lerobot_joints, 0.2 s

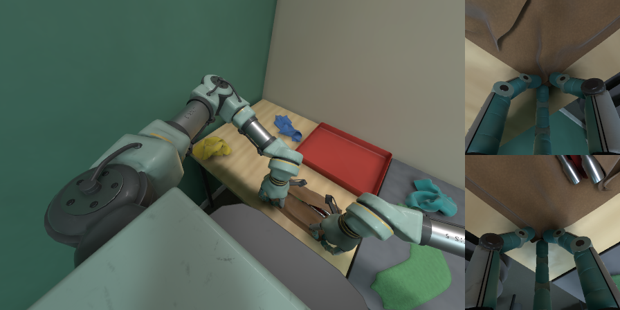R joints 85 30 -112 125 -134 86 -28, 362 -110 15, 0 0 -100, 20 -98 0, 12, tips 0 -21 147, 9 5 147, -9 5 147. L joints 86 28 -113 122 -132 84 -35, 372 101 15, 0 -1 -100, -32 -95 0, 10, tips 0 20 146, 9 -5 147, -8 -4 147. Torso joints 360. Base. Camera 83 49 590, 49 41 -77, 64 -77 0
{"right_j1.pos": 85.2, "right_j2.pos": 29.9, "right_j3.pos": -112.2, "right_j4.pos": 124.8, "right_j5.pos": -133.6, "right_j6.pos": 86.2, "right_j7.pos": -27.8, "right_grip.pos": 8, "right_thumb_x.pos": 0.0, "right_thumb_y.pos": -20.7, "right_thumb_z.pos": 146.9, "right_index_x.pos": 9.1, "right_index_y.pos": 4.6, "right_index_z.pos": 146.7, "right_middle_x.pos": -9.2, "right_middle_y.pos": 4.7, "right_middle_z.pos": 147.3, "left_j1.pos": 86.1, "left_j2.pos": 28.0, "left_j3.pos": -112.8, "left_j4.pos": 122.2, "left_j5.pos": -131.6, "left_j6.pos": 84.3, "left_j7.pos": -35.3, "left_grip.pos": 7, "left_thumb_x.pos": 0.0, "left_thumb_y.pos": 19.6, "left_thumb_z.pos": 146.4, "left_index_x.pos": 9.3, "left_index_y.pos": -5.3, "left_index_z.pos": 146.6, "left_middle_x.pos": -7.6, "left_middle_y.pos": -4.3, "left_middle_z.pos": 147.0, "t1.pos": 360.2, "forward.pos": 0.0, "left.pos": 0.0, "turn_left.pos": 0.0}

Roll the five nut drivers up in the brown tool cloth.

{"right_j1.pos": 84.9, "right_j2.pos": 29.8, "right_j3.pos": -112.4, "right_j4.pos": 124.4, "right_j5.pos": -133.8, "right_j6.pos": 86.1, "right_j7.pos": -27.8, "right_grip.pos": 0, "right_thumb_x.pos": 0.0, "right_thumb_y.pos": -20.4, "right_thumb_z.pos": 146.9, "right_index_x.pos": 4.1, "right_index_y.pos": 2.7, "right_index_z.pos": 146.7, "right_middle_x.pos": -3.2, "right_middle_y.pos": 1.7, "right_middle_z.pos": 146.8, "left_j1.pos": 86.0, "left_j2.pos": 28.0, "left_j3.pos": -112.9, "left_j4.pos": 122.0, "left_j5.pos": -131.6, "left_j6.pos": 84.2, "left_j7.pos": -35.4, "left_grip.pos": 0, "left_thumb_x.pos": 0.0, "left_thumb_y.pos": 19.0, "left_thumb_z.pos": 146.1, "left_index_x.pos": 4.8, "left_index_y.pos": -2.8, "left_index_z.pos": 146.6, "left_middle_x.pos": -2.1, "left_middle_y.pos": -1.2, "left_middle_z.pos": 146.5, "t1.pos": 359.9, "forward.pos": 0.1, "left.pos": 0.1, "turn_left.pos": 0.0}
